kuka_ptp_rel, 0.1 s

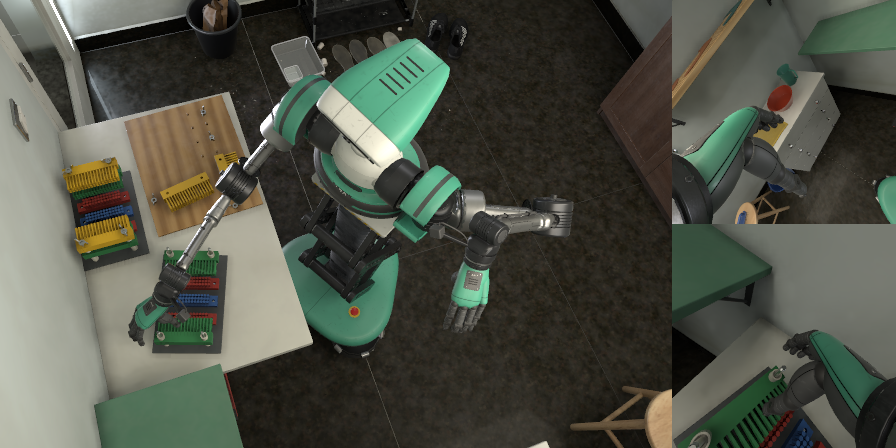R joints 47 12 -27 65 11 -66 47, 676 -157 121, 8 20 -98, 93 -36 0, 90, tips 15 -7 124, 21 98 125, 4 99 125, -13 100 122, -28 99 105. L joints 93 129 -34 139 109 -98 44, 198 401 482, 1 0 -100, -87 -50 -1, 96, tips 15 12 123, 21 -106 124, 4 -106 125, -13 -107 122, -28 -104 102. Torso joints 332. Base. Camera 727 388 1766, -35 -22 -91, -65 75 7

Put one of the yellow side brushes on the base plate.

R: PTP_REL {A1 -1.42, A2 2.11, A3 0.86, A4 4.80, A5 2.03, A6 -1.78, A7 -2.23}
R: GRIP(85.3)
R: SET_index({index_x -0.1, index_y 1.8, index_z -0.5})
R: SET_middle({middle_x 0.1, middle_y -1.7, middle_z -0.3})
R: SET_ring({ring_x 0.0, ring_y -3.0, ring_z 0.3})
R: SET_little({little_x 0.0, little_y 1.0, little_z -1.1})
L: PTP_REL {A1 0.00, A2 -0.01, A3 0.08, A4 0.03, A5 0.05, A6 -0.04, A7 0.05}
